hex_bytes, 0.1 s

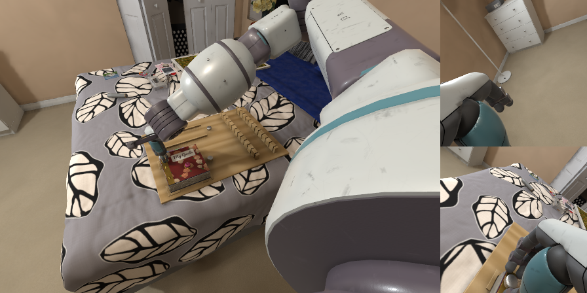R -212 528 489, 1 100 1, -51 0 86, 25, tips 21 35 153, 34 81 154, 9 81 154. L -712 225 -61, 0 100 0, 87 0 -50, 119, tips 22 14 152, 30 -130 154, 6 -130 154. Base. Head -60 45. Camera 1299, 0 71 71, 100 0 0

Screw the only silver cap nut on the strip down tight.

8077F77FF800800800CC880480C7FF8008008008007F2800800800800800800800000800800800800800800800800800800800800800800
